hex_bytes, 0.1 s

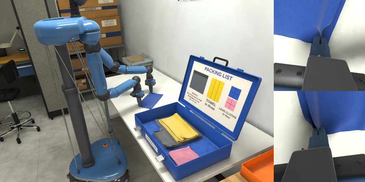R -32 822 1454, 7 100 -2, 91 -7 -40, 2. L 86 822 1690, 7 100 -1, -92 7 40, 2. Base. Camera 850, -3 43 90, 100 7 0

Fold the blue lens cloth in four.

8017F6811800800800FFF7FA80B8137F6802802F65800800800
